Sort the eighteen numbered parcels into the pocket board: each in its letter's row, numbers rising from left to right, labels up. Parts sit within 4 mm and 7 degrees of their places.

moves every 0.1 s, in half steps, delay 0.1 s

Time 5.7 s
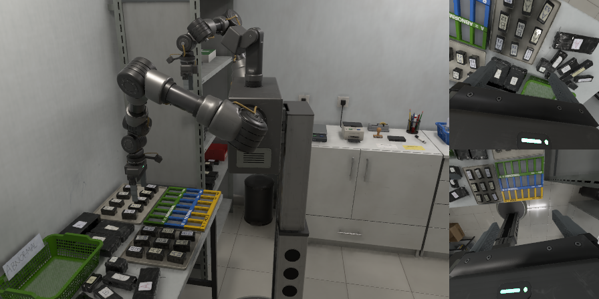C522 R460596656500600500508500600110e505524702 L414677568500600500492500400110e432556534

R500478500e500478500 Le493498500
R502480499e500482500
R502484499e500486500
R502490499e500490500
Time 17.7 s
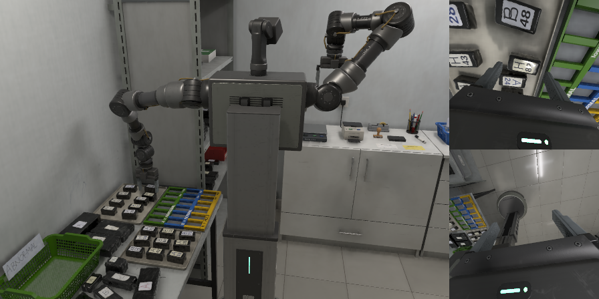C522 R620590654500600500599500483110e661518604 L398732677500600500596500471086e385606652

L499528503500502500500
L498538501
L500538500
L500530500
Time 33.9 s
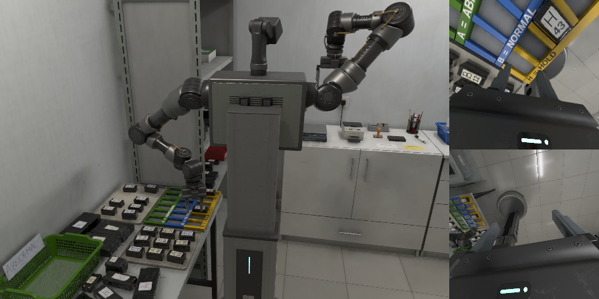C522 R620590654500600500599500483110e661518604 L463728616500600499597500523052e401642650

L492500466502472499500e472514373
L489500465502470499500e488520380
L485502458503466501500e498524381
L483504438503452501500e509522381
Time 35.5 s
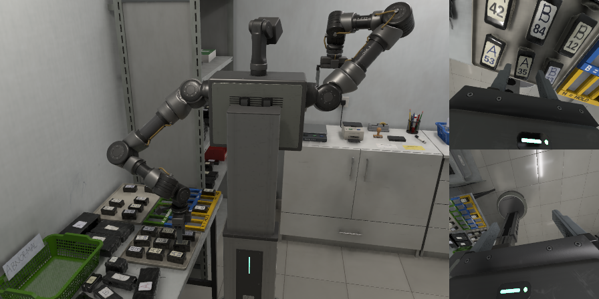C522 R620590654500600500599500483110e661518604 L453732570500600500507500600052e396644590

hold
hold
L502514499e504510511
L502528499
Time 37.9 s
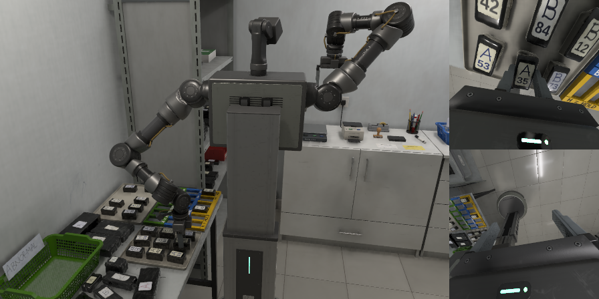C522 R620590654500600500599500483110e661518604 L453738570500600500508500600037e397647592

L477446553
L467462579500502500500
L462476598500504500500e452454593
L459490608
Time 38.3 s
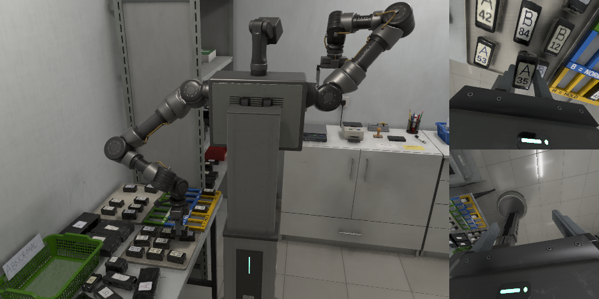C522 R620590654500600500599500483110e661518604 L448726582500600500509500600037e389638601

L458496610500504500500
L456500607499506498500
L456500607499506498500
L457500604499506498500
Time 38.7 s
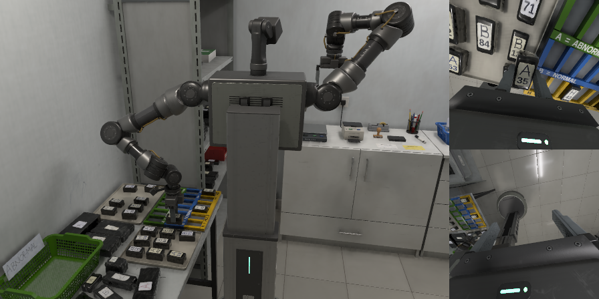C522 R619590654500600500599500483110e661518604 L442726601500600501512499599037e383628618

L454498608498504501500
L453500606498504501500
L454500608498506501500
L455500605
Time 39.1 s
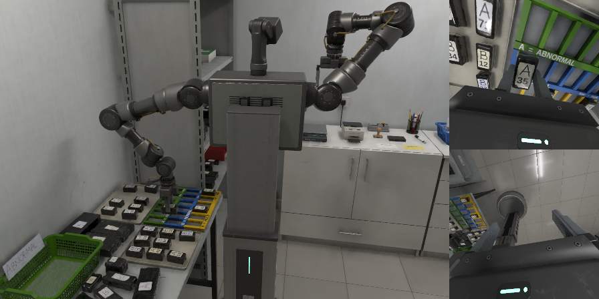C522 R620590654500600500599500483110e661518604 L432726624500600500515500599037e380613632

L457500604498506501500
L460504595
L467508582500504500500
L475512561500504500500
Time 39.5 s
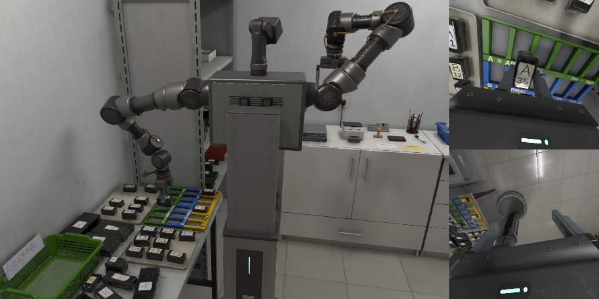C522 R620590654500600500599500483110e661518604 L425726642500600500518500598037e380610636

L483514542
L493512523
L496510509501502502500
hold
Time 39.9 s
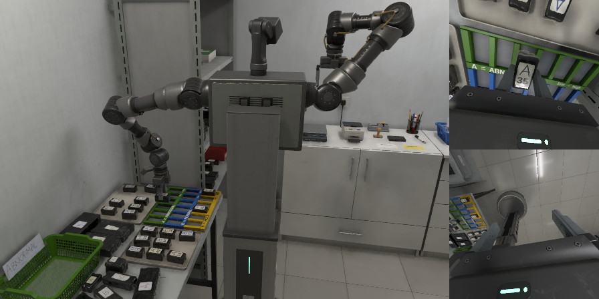C522 R619590654500600500599500483110e661518604 L421728652500600499520501598037e381611638

hold
hold
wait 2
L502514499
L502530499
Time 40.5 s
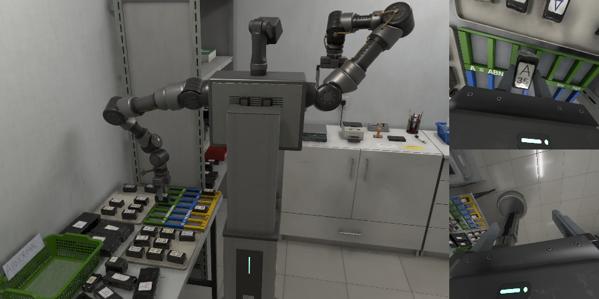C522 R620590654500600500599500483110e661518604 L421729652500600500521500598037e381612638

L502540499
L500540500
L501536502
L500530500
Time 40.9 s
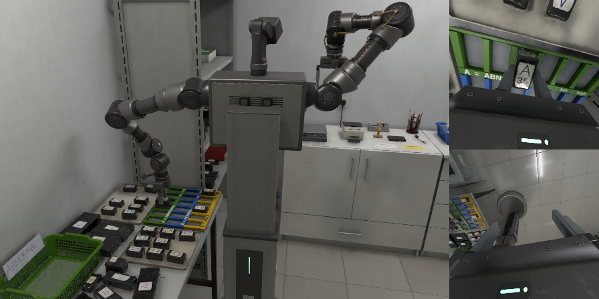C522 R620590654500600500599500483110e661518604 L421737652500600500521500598037e383618639

L502520499
L501512497499500498510
L500504500501500497509e501500506
hold
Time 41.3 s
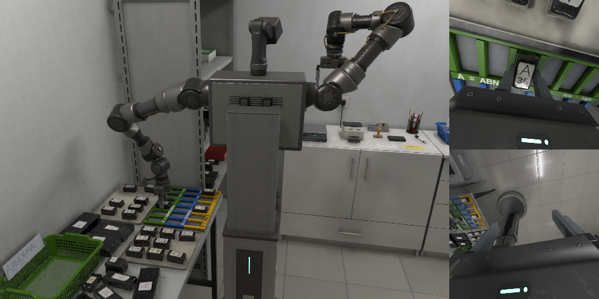C522 R620590654500600500599500483110e661518604 L421740652500600500521500598037e384620639

hold
hold
hold
hold
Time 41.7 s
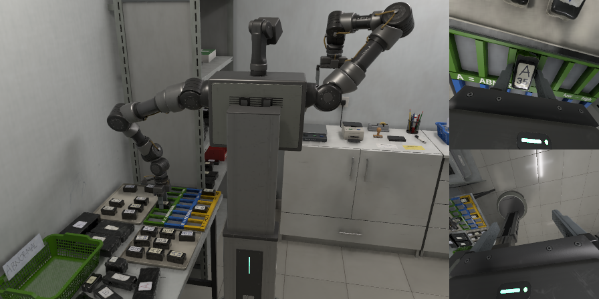C522 R620590654500600500599500483110e661518604 L421741652501600500521500598046e384620640

L500490500
L496476498
L482458492
L463446480500498500506
L434448467501496502500
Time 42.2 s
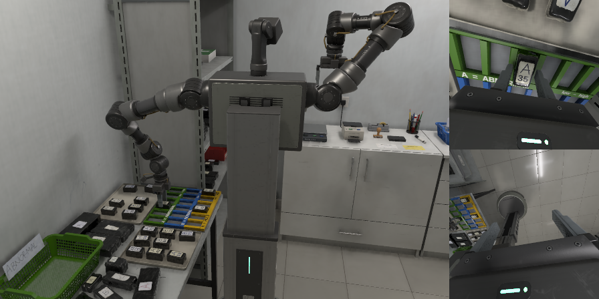C522 R620590654500600500599500483110e661518604 L419735651501600500521500598046e381613638

L410460453500494500500
L394478446500492500500
L392492445500492500500
L398504448500492500500
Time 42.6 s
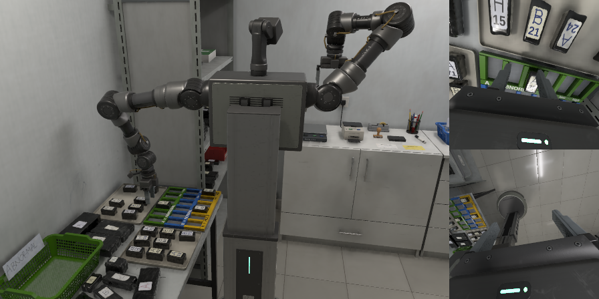C522 R620590654500600500599500483110e661518604 L402728642500600500516500599052e377600631

L408508454500492500500
L430512464500492500500
L451516475498494501500
L474516487
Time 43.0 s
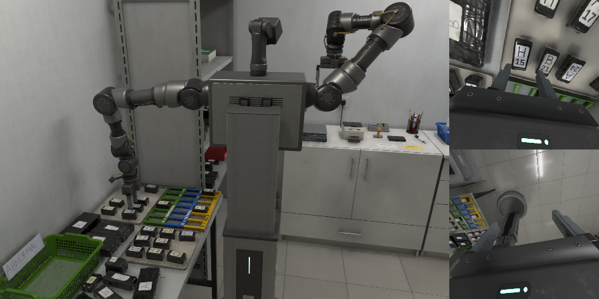C522 R619590654500600500599500483110e661518604 L386730634500600500512500599052e376598629

L490512494500498500500
L499506498
hold
hold
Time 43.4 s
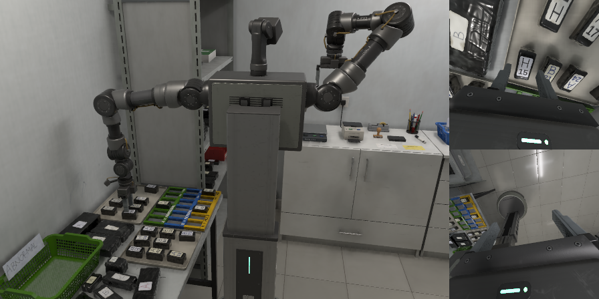C522 R620590654500600500599500483110e661518604 L383732633500600500510500600052e376600629

L500500500
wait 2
L503514501
L503528501
L503538501
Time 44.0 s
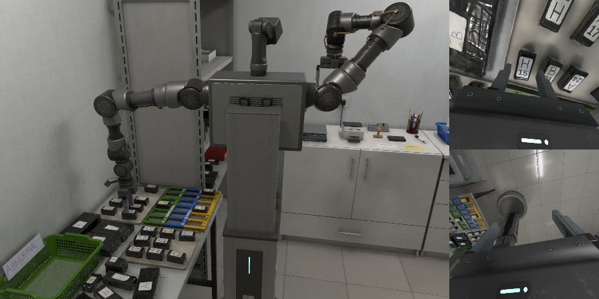C522 R620590654500600500599500483110e661518604 L383735633500600500510500600052e377602630

L500538500
L502532499
L500520500501500502482
L500510500
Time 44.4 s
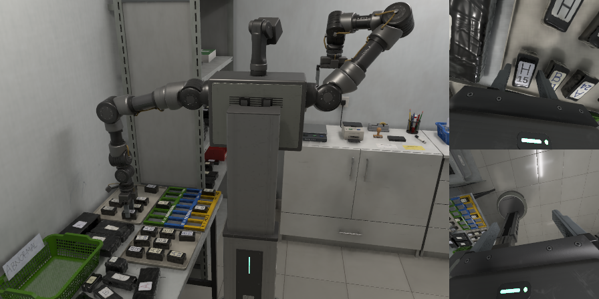C522 R619590654500600500599500483110e661518604 L383741633500600500510500600052e378608630

hold
hold
hold
hold
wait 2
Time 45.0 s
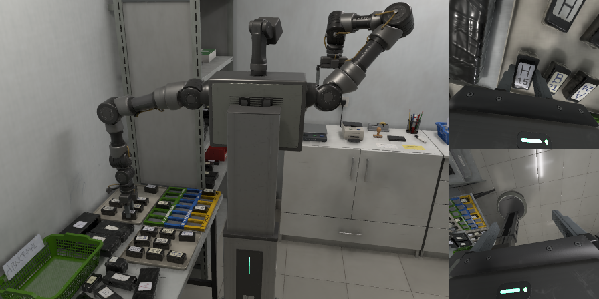C522 R620590654500600500599500483110e661518604 L383741633500600500510500600037e378609630

L500490500
L501478502
L503456501
L509440499
L534434492
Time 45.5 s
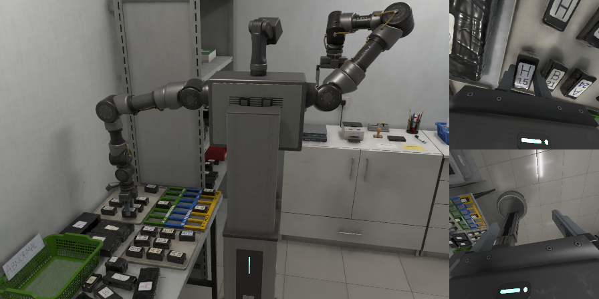C522 R619590654500600500599500483110e661518604 L383736633500600500510500600037e376602629

L564444483499502498500
L593462476
L608480474500504500500
L616492472500504500500
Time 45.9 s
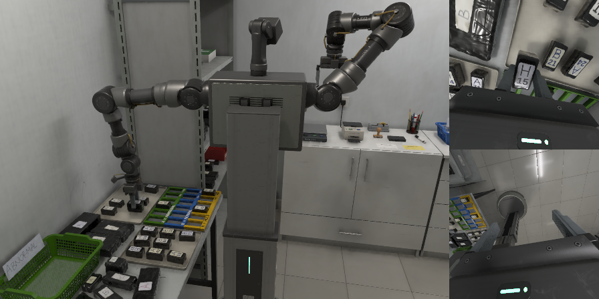C522 R620590654500600500599500483110e661518604 L394727630500600500511500599037e376596628

L618498473500504500500
L619500470499504498500
L619500470499506498500e517568513
L617500471
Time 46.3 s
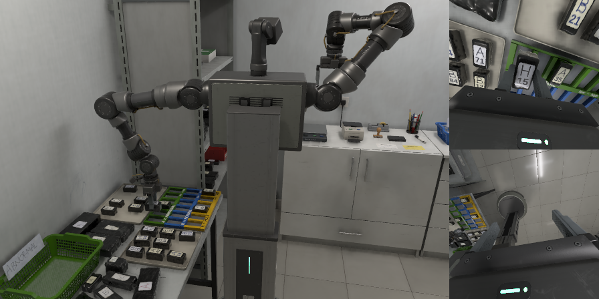C522 R619590654500600500599500483110e661518604 L420726624500600500514500599037e378607630

L619500474500506500500
L617500471
L616500472500506500500
L609504473
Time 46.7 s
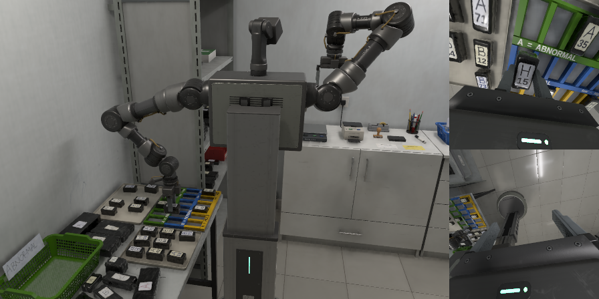C522 R620590654500600500599500483110e661518604 L440726619500600500517500599037e382620632

L595508480500504500500
L575512482500504500500
L550514487
L525514492
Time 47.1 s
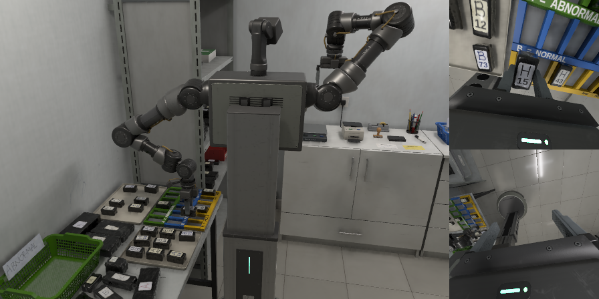C522 R620590654500600500599500483110e661518604 L460727614500600500520500598037e393640632

L511510498
L502506499
hold
hold
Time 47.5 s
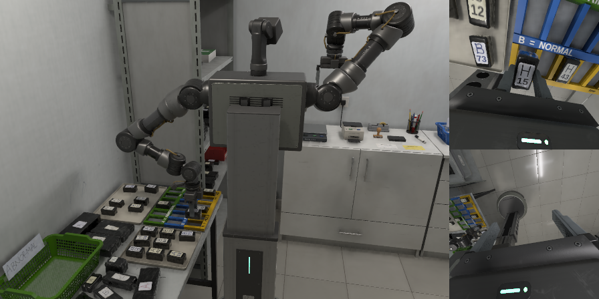C522 R619590654500600500599500483110e661518604 L462729613500600500520500598037e394642631

hold
hold
L501514502
L499530503
L501540502e513514506
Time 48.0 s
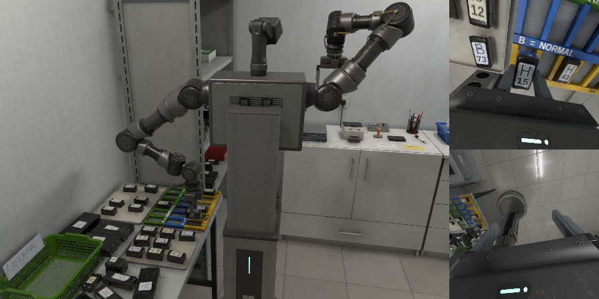C522 R620590654500600500599500483110e661518604 L462731613500600500520500598037e395643632

L500540500
L500536500
L499530498
L500520500
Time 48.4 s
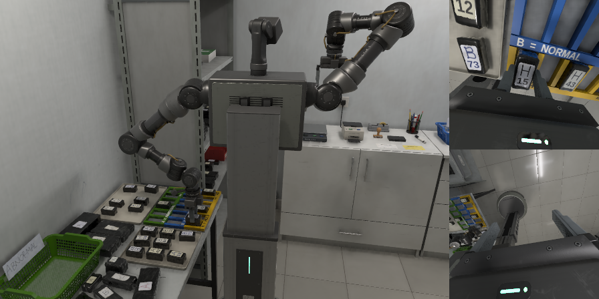C522 R620590654500600500599500483110e661518604 L462738614500600500521500598037e397646632

L502512499500502500509
L500506500
L500502500
hold
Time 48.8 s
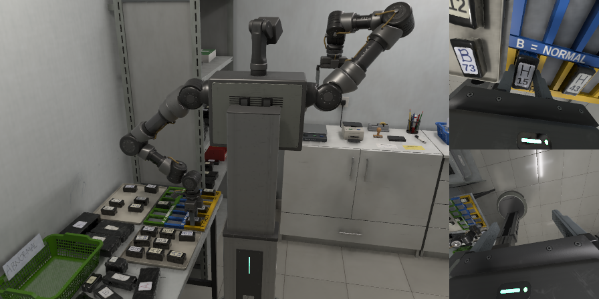C522 R620590654500600500599500483110e661518604 L462741613500600500521500598040e398647632

hold
hold
L500490500
L499478498
L497460488500498500500
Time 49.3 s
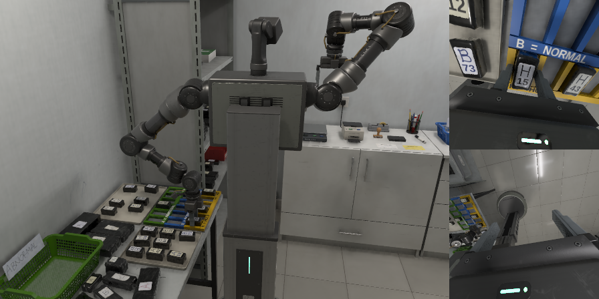C522 R620590654500600500599500483110e661518604 L462740613500600500521500598046e397646632

L496452473499498498506
L493458456499496498500e483494436
L489472446502494499500e489510402
L485480442501494502500e500516382
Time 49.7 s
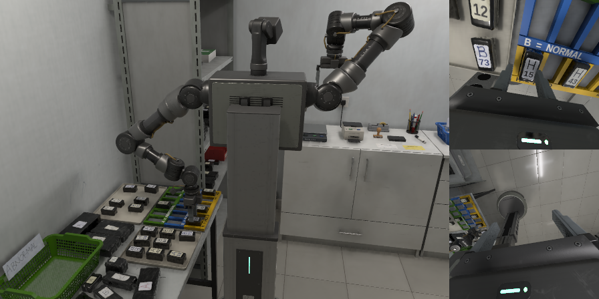C522 R620590654500600500599500483110e661518604 L462732607501600499519501598052e394645621

L480488438501492502500e504510389
L479498429501488502500e507504405
L481508432503486501500e507502433
L487514445503488501500
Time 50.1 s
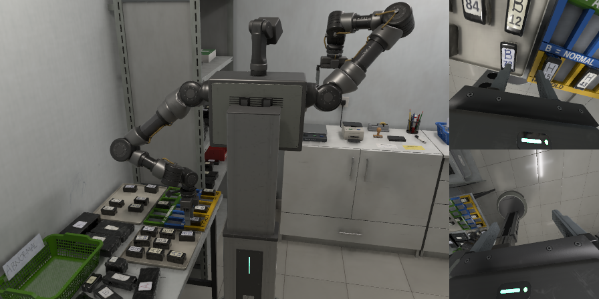C522 R620590654500600500599500483110e661518604 L458729594500600499513501599052e394646604

L493514467502492499500
L495512484500494500500
L498508497
hold
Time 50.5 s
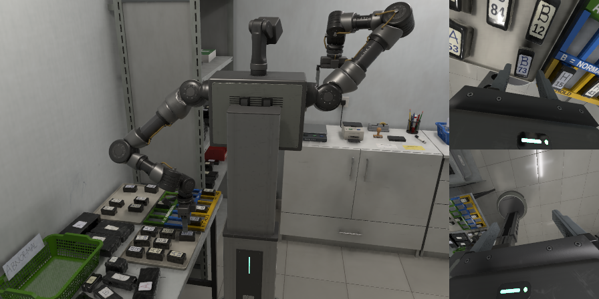C522 R620590654500600500599500483110e661518604 L456732588500600500507500600052e395646601

hold
L500500500
hold
hold
L502514499
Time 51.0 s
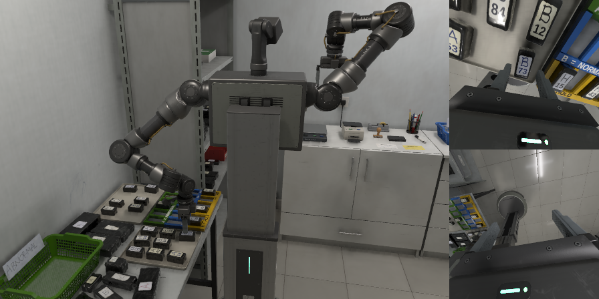C522 R620590654500600500599500483110e661518604 L457732588500600500507500600052e395646601

L502528499
L503538501
L502538499
L503530501
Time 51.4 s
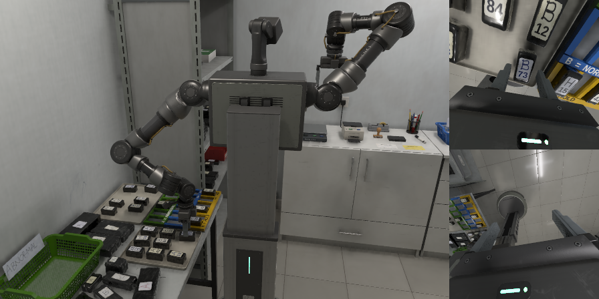C522 R620590654500600500599500483110e661518604 L457738588500600500507500600052e396647603

L502520499
L500510500
hold
hold
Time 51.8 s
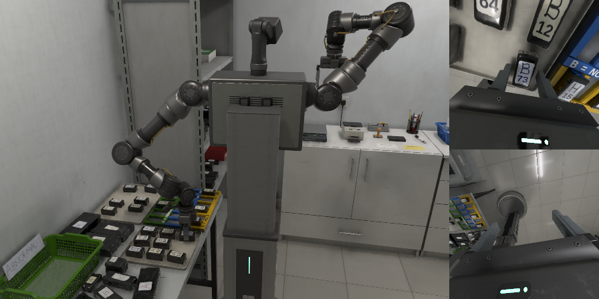C522 R620590654500600500599500483110e661518604 L457741588500600500507500600052e397648605

L500500500500502500482
hold
L500500500500500500500
hold
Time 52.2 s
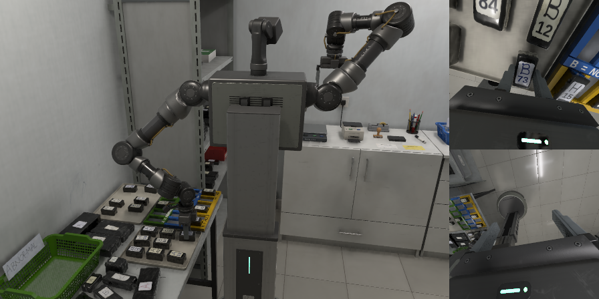C522 R620590654500600500599500483110e661518604 L457741588500600500508500600037e397648605

L500500500
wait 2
L500490500
L500476500
L499452503
L500436512
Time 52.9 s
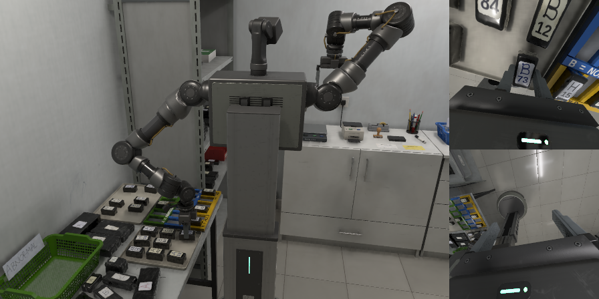C522 R620590654500600500599500483110e661518604 L457738589500600500508500600037e396647604

L496436541
L495448570500502500500
L495468582e477476571
L496486576500504500500
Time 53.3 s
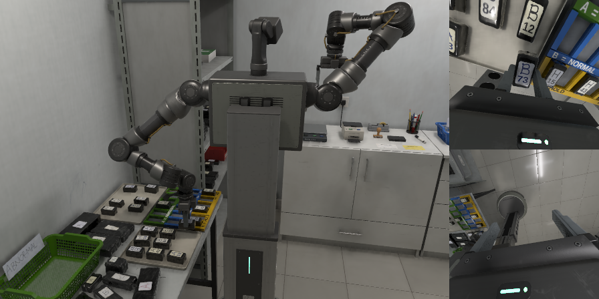C522 R620590654500600500599500483110e661518604 L457728595500600500508500600037e393644605

L496496572
L494496566500502500500
L494496561500502500500
L494498557
